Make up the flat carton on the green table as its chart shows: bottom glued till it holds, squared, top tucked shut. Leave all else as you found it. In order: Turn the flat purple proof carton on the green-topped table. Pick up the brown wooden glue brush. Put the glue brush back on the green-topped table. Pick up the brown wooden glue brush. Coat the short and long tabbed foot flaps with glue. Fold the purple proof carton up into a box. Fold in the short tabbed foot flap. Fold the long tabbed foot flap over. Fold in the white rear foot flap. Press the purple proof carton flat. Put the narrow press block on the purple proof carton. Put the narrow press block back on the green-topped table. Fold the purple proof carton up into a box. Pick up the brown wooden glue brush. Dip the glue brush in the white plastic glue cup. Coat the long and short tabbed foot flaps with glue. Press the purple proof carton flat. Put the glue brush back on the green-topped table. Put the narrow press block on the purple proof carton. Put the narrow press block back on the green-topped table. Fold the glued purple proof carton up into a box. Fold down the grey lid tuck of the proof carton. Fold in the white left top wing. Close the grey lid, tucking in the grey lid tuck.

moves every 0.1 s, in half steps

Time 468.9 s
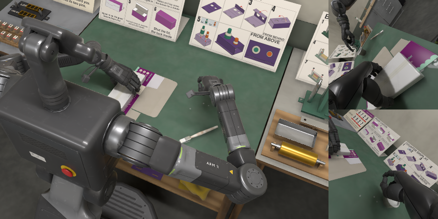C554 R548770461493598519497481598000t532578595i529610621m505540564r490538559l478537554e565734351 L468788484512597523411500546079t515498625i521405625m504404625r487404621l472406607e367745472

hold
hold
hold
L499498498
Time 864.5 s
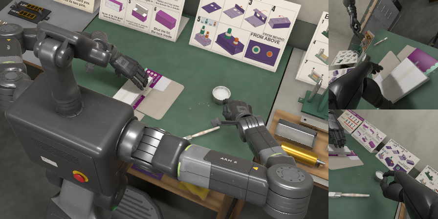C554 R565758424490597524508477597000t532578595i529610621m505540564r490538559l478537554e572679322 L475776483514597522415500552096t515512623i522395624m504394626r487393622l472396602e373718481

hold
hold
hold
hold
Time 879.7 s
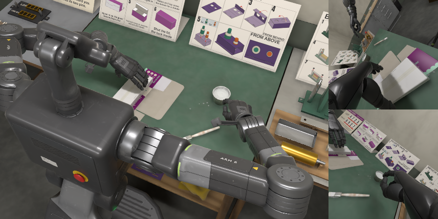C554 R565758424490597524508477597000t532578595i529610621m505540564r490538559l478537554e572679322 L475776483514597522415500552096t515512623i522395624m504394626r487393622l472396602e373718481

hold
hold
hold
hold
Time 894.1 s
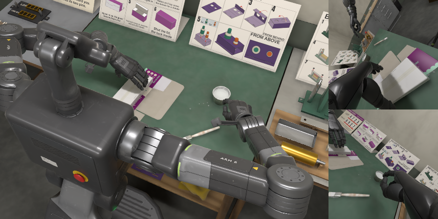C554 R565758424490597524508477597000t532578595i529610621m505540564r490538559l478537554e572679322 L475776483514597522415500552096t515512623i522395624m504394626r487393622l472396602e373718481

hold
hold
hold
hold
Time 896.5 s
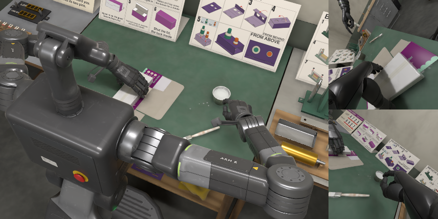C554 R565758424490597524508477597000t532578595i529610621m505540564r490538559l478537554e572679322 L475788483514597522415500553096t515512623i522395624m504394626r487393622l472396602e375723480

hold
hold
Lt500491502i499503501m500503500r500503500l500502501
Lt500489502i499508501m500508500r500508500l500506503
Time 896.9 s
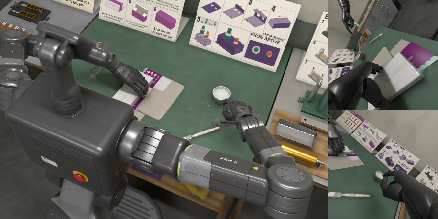C554 R565758424490597524508477597000t532578595i529610621m505540564r490538559l478537554e572679322 L475788483514597522415500552096t515507624i521397625m504396626r487395622l472397603e375723480

Li500512501m500511500r500511500l500508504
Lt500495500i500511500m500511500r500510499
Lt500496500i500497500m500509500r500509500l500505502
Lt500493501i500502501m500499500r500499500l500503502
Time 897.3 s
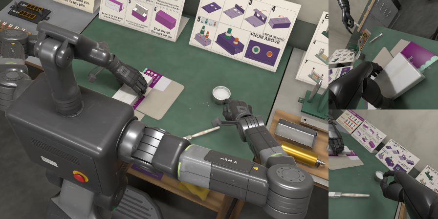C554 R565758424490597524508477597000t532578595i529610621m505540564r490538559l478537554e572679322 L475788483514597522415500553084t515503624i521403626m504406626r487406622l472405607e375723480

Lt501475501i500511501m500502500r500502500
Lt502460498i500521501m500507500r500504500
Lt502457495i499522500m500511499
Li499522500m500512499r500506501l500501501
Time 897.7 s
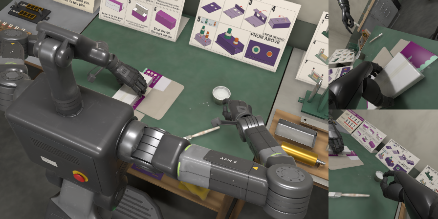C554 R565758424490597524508477597000t532578595i529610621m505540564r490538559l478537554e572679322 L475788483514597522415500552079t515499625i521405626m504404625r487404621l472406608e375723480

L499498498500500500500r501507501
Li500523500
Lr501506500
hold
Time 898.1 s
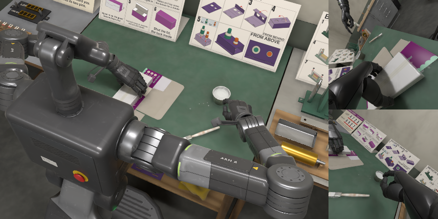C554 R565758424490597524508477597000t532578595i529610621m505540564r490538559l478537554e572679322 L475788483514597522415500552079t516499625i521405626m504404625r488405621l472409609e375723480

L500494500
L500484500
L500472500
L498464501t500459495i499523500r500507501
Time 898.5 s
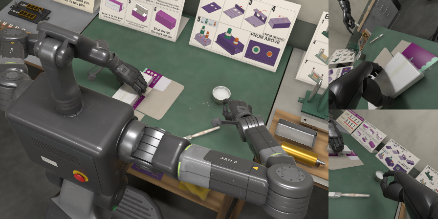C554 R565758424490597524508477597000t532578595i529610621m505540564r490538559l478537554e572679322 L475786483513597522415500552079t516498625i521405626m504404625r488405621l472409609e375722480

L498454501
L498440501
L496430511500494500500
L491436528500482500500t499460495r501506500
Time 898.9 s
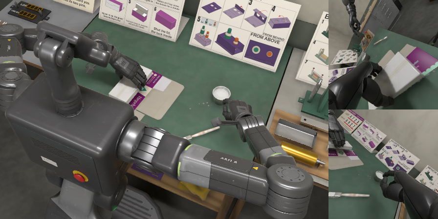C554 R565758424490597524508477597000t532578595i529610621m505540564r490538559l478537554e572679322 L475775484513597522414500551079t516498625i521405626m504404625r487405622l472409609e373718481

L488452550500470500500
L485474562500464500500
L484490569500460500500
L484498574500458500500e493492499
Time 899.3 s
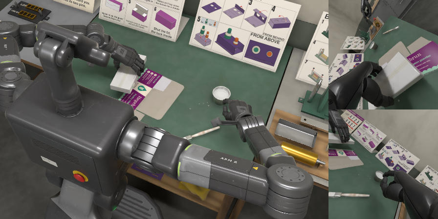C554 R565758424490597524508477597000t532578595i529610621m505540564r490538559l478537554e572679322 L472771496507597525404500528079t516498625i521405626m504404625r487405621l472409609e371715481

L486500573499458498500t498460495r501507501e498492501
L486500573500458500500
L485498571500458500500
L485498571502458499500
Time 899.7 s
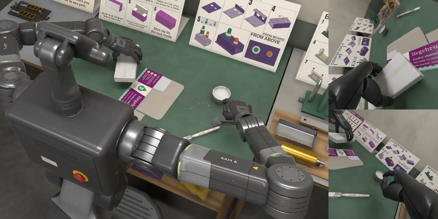C554 R565758424490597524508477597000t532578595i529610621m505540564r490538559l478537554e572679322 L470772510500597525400500501079t515498625i521405626m504404625r488404622l472409609e371714481

L485498571502456499500
L485500571502458499500
L485498571500458500500
L484498574500458500500
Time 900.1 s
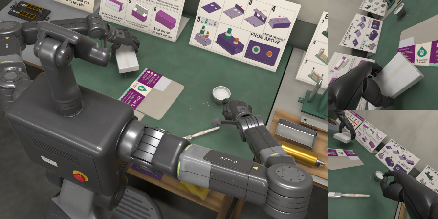C554 R565758424490597524508477597000t532578595i529610621m505540564r490538559l478537554e572679322 L467773524493597524404500473079t515498625i521405626m504404625r488404622l472409609e373715481

L485498571500458500500
L485498571502458499500
L485498571502458499500
L485496571502458499500
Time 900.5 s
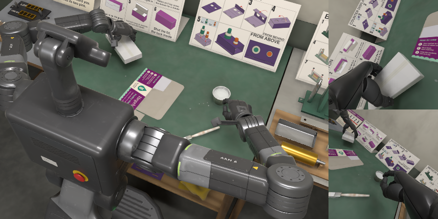C554 R565758424490597524508477597000t532578595i529610621m505540564r490538559l478537554e572679322 L464773538486597521415500447079t515498625i521405626m504404625r488404622l472409609e378716483

L486498573500458500500e538498511
L486498573500458500500e543496511
L486498573503458501500e549496510
L483496572503458501500
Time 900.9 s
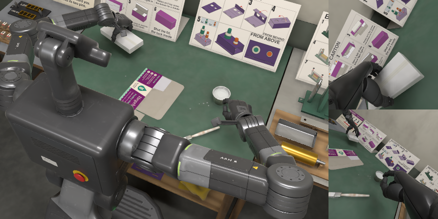C554 R565758424490597523508477597000t532578595i529610621m505540564r490538559l478537554e572679322 L461774552481597517433500426079t515498625i521405626m504404625r488404622l472409609e386716485

L484500569502460499500
L485508567500462500500
L489520552500470500500
L493530532503482501500
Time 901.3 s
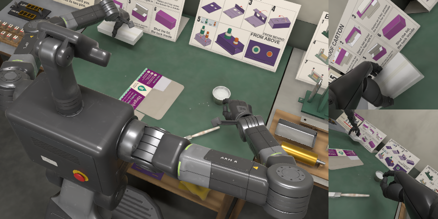C554 R565758424490597523508477597000t532578595i529610621m505540564r490538559l478537554e572679322 L459777563477597511452499412079t515498625i521405626m504404625r488404622l472409609e398717485

L495540513503492501500
L496544502m501512499r500506501
L497540499
L499528498
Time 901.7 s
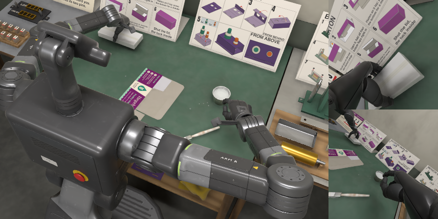C554 R565758424490597524508477597000t532578595i529610621m505540564r490538559l478537554e572679322 L458786565477597512454500411079t514498625i521405626m504404625r487404622l472409609e402721484

L499516498
L497508499
L499506498
L497506499
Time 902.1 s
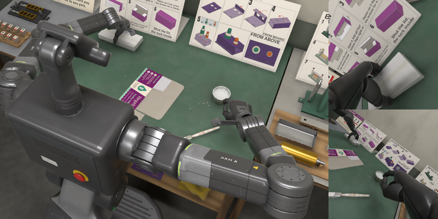C554 R565758424490597524508477597000t532578595i529610621m505540564r490538559l478537554e572679322 L458789565477597512454500411079t514498625i521405626m504404625r487404622l472409609e403723484

L499506498
hold
hold
L497502499t501466497i500520501m500510500r500505500
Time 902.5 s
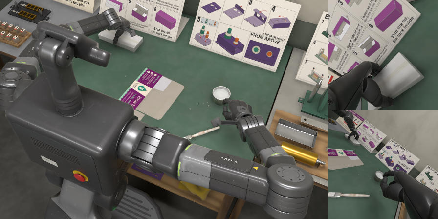C554 R565758424490597524508477597000t532578595i529610621m505540564r490538559l478537554e572679322 L458789565477596512454500411079t514498625i521405626m504404625r487404622l472409609e404723484

Lt500486500i500508501m500504500r500502500l500499500
Lt500501500i500499500m500499500r500499500
Li500499500
Lt500501500i500498500m500498500r500498500l500498499
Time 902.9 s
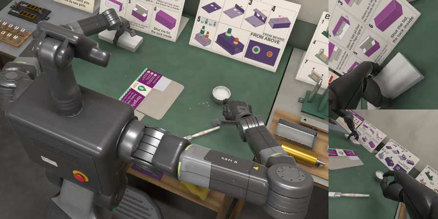C554 R565758424490597524508477597000t532578595i529610621m505540564r490538559l478537554e572679322 L458790565477596512454500411084t514501624i521403625m504403625r487402622l472408608e404723484

Lt500501500i500498500m500498500r500498500l500498499
Lt500504500i500496500m500496500r500496500l500495498
Lt501510499i500495500m500492500r500492500l500490495
Li500494499l500490495
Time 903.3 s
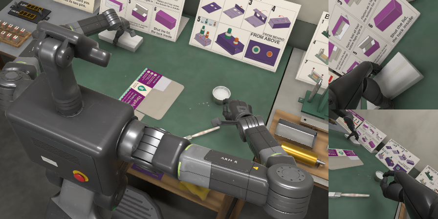C554 R565758424490597524508477597000t532578595i529610621m505540564r490538559l478537554e572679322 L458790565477597512454500411096t514509624i521396625m504396625r487396622l472401605e404724484

hold
Lt501502499
hold
hold
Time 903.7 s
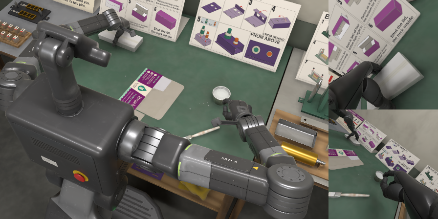C554 R565758424490597524508477597000t532578595i529610621m505540564r490538559l478537554e572679322 L458790565477596512454500411096t515512623i521394624m504394625r487394622l472396602e404724484

Lt500501500
hold
hold
hold
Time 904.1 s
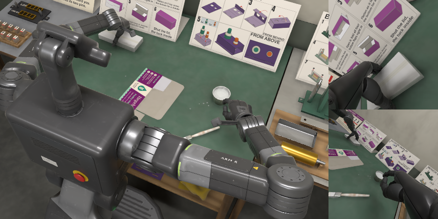C554 R565758424490597524508477597000t532578595i529610621m505540564r490538559l478537554e572679322 L458790565477596512454500411096t515513623i521394624m504394625r487394622l472396602e404724484

hold
hold
hold
L499480498
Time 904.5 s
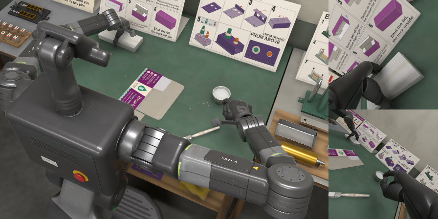C554 R565758424490597524508477597000t532578595i529610621m505540564r490538559l478537554e572679322 L458790565477596512454500411096t515512623i521394624m504394625r487394622l472396602e404724484

L499462498
L498448501
L496448497e483472510
L493444490
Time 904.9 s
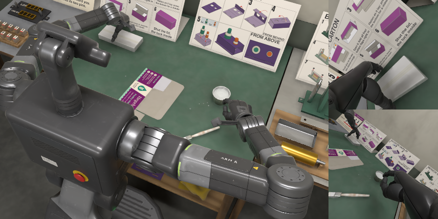C554 R565758424490597524508477597000t532578595i529610621m505540564r490538559l478537554e572679322 L458781564477596512454500411096t515512623i521394624m504394625r487394622l472396602e401720485

L487442477
L475444452499498498500
L465448430
L458452416
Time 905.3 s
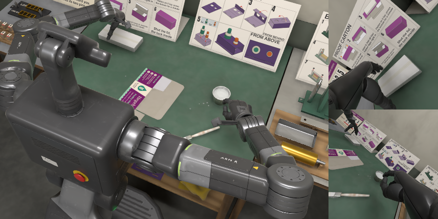C554 R565758424490597524508477597000t532578595i529610621m505540564r490538559l478537554e572679322 L454771555477597512454501411096t515512623i521394624m504394625r487394622l472396602e389716485

L456454412e414478486
L456456412e422476484
L460460420
L473474444
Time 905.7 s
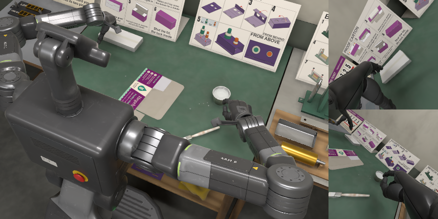C554 R565758424490597524508477597000t532578595i529610621m505540564r490538559l478537554e572679322 L446763539477597513454501411096t515512623i521394624m504394625r487394622l472396602e373712482

L488488475
hold
hold
hold
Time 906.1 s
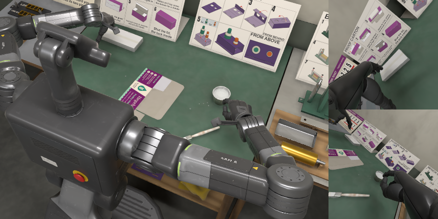C554 R565758424490597524508477597000t532578595i529610621m505540564r490538559l478537554e572679322 L445762537477597512454500411096t515512623i521394624m504394625r487394622l472396602e371711481

hold
hold
Lt517491502i501493497m500497500r500499500
Lt548461497i502482491m500484497r500492497l499498499
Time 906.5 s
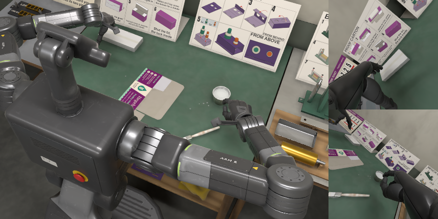C554 R565758424490597524508477597000t532578595i529610621m505540564r490538559l478537554e572679322 L445762537477597512454500411096t526507625i522390623m504391625r487393622l472396602e371711481

Lt559431479i504470480m500468489r498483493l496494496
Lt536413460i504472478m500468486r497476488l492488490
Lt495420455i503483485m500472481r496475484l491487488
Lt478450470i502494494m500486488l492487487
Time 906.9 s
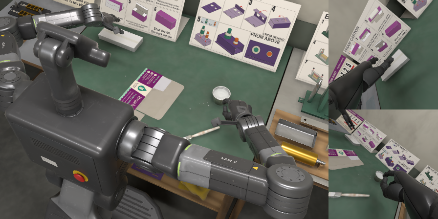C554 R565758424490597524508477597000t532578595i529610621m505540564r490538559l478537554e572679322 L445762537477597512454500411038t571409580i526359600m504352607r484364607l464385594e371711482

Lt484481490i501497496r499491492l496494494
Lt493498501i501502502m500508507r499496496l498497497
Lt495507510i502512511m501549522r501523514l500507505
Lt488514515i502520516m501597501r505578513l506544516
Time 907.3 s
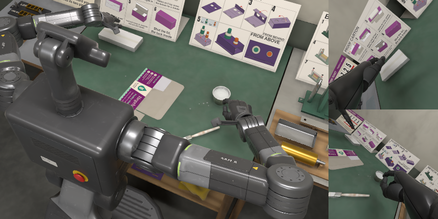C554 R565758424490597524508477597000t532578595i529610621m505540564r490538559l478537554e572679322 L445762537477597512454500411014t556403583i528366607m504382623r483374613l462386595e371711481

Lt480519515i502522516m501594458r507600474l514577494
Lt478513508i501515509m501556443r505571440l515569459
L498498501t487508502i500509505l516532451
Lt495502498i500508503m500502488l505503472
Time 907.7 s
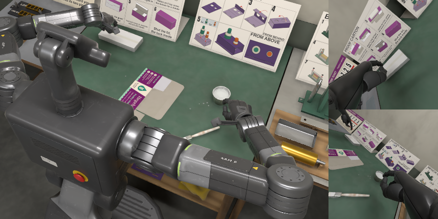C554 R565758424490597524508477597000t532578595i529610621m505540564r490538559l478537554e572679322 L445762537477597512454500411000t534419594i529386619m505461570r490463561l478463560e371711482

Lt499503501m500500493l500500493
Lm500499495r500499498l500500498 B499500500
Lt500503501l500500498 B493502500
Lt500501500 B481506500
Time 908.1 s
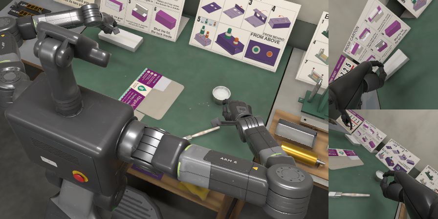C554 R565759424489597523508478597000t532578595i529610621m505540564r490538559l478537554e571679321 L445762537477597511454500411000t533422594i529390621m505460564r490462558l478463556e371711481

Ll500500499 B466511500
B454515500
B446518500
B441519499
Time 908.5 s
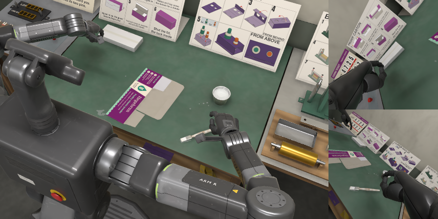C554 R550758408490597524508477597000t532578595i529610621m505540564r490538559l478537554e559678308 L430761521477597512454500411000t533422594i529390621m505460564r490462558l478463555e357711468

B440519499
B443518500
B451516500
B462512500
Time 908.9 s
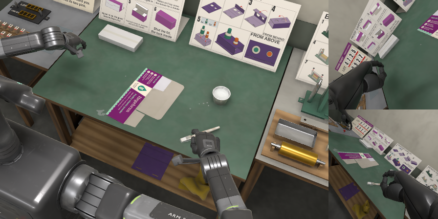C554 R534758390490597524508477597000t532578595i529610621m505540564r490538559l478537554e543679290 L414761504477597512454500411000t533422594i529390621m505460564r490462558l478463555e342711450

B475508500
B489504500
hold
hold
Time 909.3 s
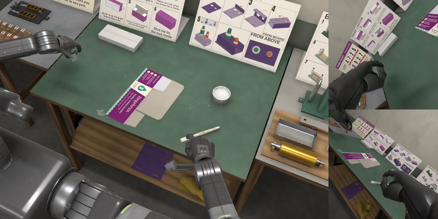C554 R531758388490597524508477597000t532578595i529610621m505540564r490538559l478537554e538680286 L412762501477597512454500411000t533422594i529390621m505460564r490462558l478463555e337711445

hold
hold
hold
hold
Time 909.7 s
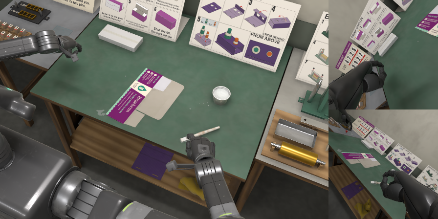C554 R531758388490597524508477597000t532578595i529610621m505540564r490538559l478537554e538679286 L411762501477597512454500411000t533422594i529390621m505460564r490462558l478463555e337711446

hold
hold
R484508541 L499504483496506487500
R468518582499498498500 L494508463492512473500
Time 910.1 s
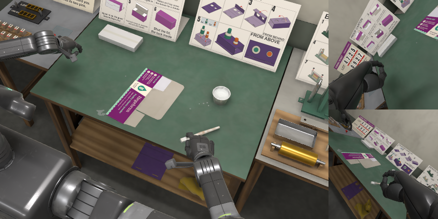C554 R530759392489597523508477597000t532578595i529610621m505540564r490538559l478537554e539682286 L412762499482598511452501412000t533422594i529390621m505460564r490462558l478463555e336712445

R458522611498498496500 L489512450488514466500
R457520614498498496500 L492512451487514464500
R458520611498498496500 L495514452487514464500
R458522611 L496514451487516464500
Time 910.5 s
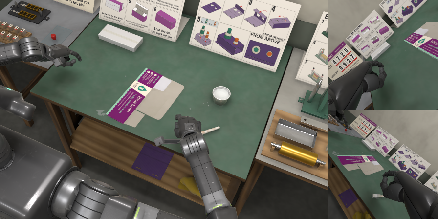C554 R522764413491597522506479598000t532578595i529610621m505540564r490538559l478537554e543716300 L412765489506600504445506417000t533422594i529390621m505460564r490462558l478463555e323713438

R456524612498498496500 L496514449487516464500
R457524609 L496514449488514466500
R458524611498498496500 L497516448488514466500
R458524611 L500516449487516464500
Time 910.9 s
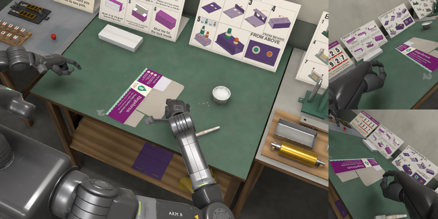C554 R514769435492598520504480598000t532578595i529610621m505540564r490538559l478537554e539735323 L412768479528596494439513422000t533422594i529390621m505460564r490462558l478463555e314714431

R456522612500498496500 L500516449487516464500
R458524607500498496500 L500516449487516464500
R461530600 L502516448486514467500
R467538589499498498500 L504516452487514468500
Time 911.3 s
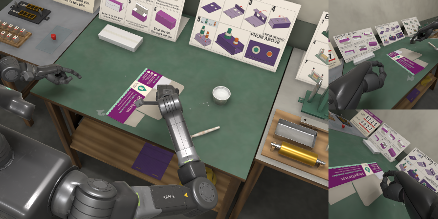C554 R506774455494598519503481598000t532578595i529610621m505540564r490538559l478537554e531743345 L413771470548586483435521427000t533422594i529390621m505460564r490462558l478463555e308714426

R477556564 L504516456490512469500
R488576535e471522527 L505516455490512469500
R498582510 L504512463492510475500
R502552499 L505504473495506485500
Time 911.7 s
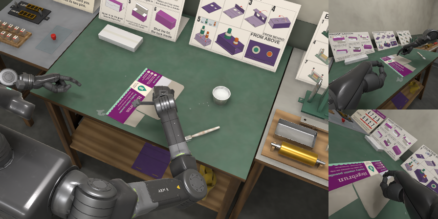C554 R503788462494598518502482598000t532578595i529610621m505540564r490538559l478537554e524747353 L414774462561575474435528430000t533422594i529390621m505460564r490462558l478463555e306720421

R503518496
R501500497502500499500
hold
hold
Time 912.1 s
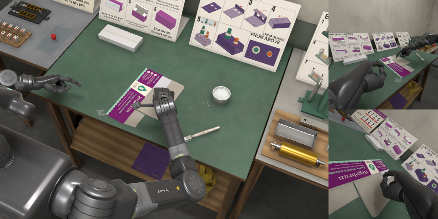C554 R504789462494598519502481598000t532578595i529610621m505540564r490538559l478537554e524748352 L414773462562574474435529430000t533422594i529390621m505460564r490462558l478463555e306721420

hold
R503498496
R505498496 L503498496
hold
